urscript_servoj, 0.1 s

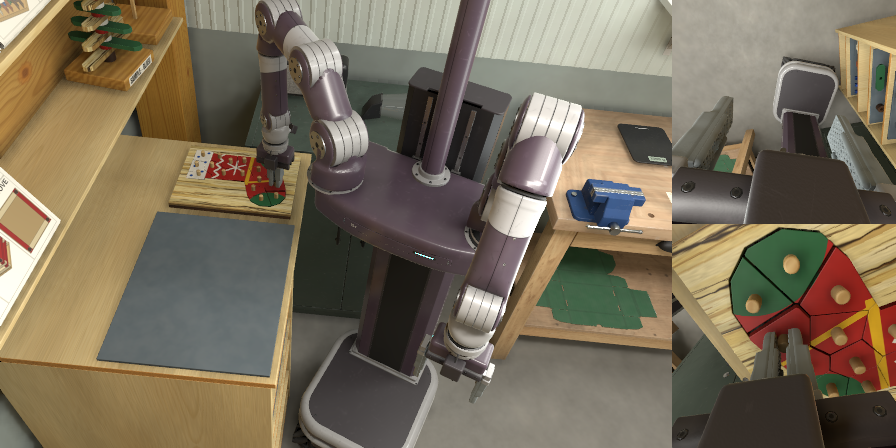R joints 120 42 25 116 1 -4 -132, -84 -436 43, 0 0 -100, 18 -98 0, 11. L joints 3 24 0 124 0 32 -3, 393 207 236, 0 0 -100, 0 -100 0, 94. Torso joints 869. Base. Camera 950 193 1127, -64 -27 -72, -45 89 7
servoj([2.0982, 0.7371, 0.4394, 2.0280, 0.0243, -0.0655, -2.3003]) # right
rq_move(226) # right
servoj([0.0567, 0.4169, -0.0015, 2.1612, 0.0003, 0.5662, -0.0571]) # left
rq_move(0) # left
set_torso([0.869])
set_base([0.000, 0.000, 0.0000])

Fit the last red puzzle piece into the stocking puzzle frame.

servoj([2.0974, 0.7483, 0.4439, 2.0209, 0.0252, -0.0746, -2.2998]) # right
rq_move(255) # right
set_base([0.000, 0.000, -0.0002])
